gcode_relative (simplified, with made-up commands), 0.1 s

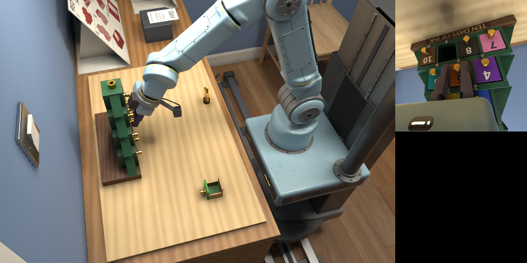R 563 -23 920, 46 -1 -89, 4 100 1, 21. Camera 552 618 1678, -16 -59 -79, -97 25 0

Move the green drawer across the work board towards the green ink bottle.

G91 G1 X-5.7 Y0.4 Z0.9
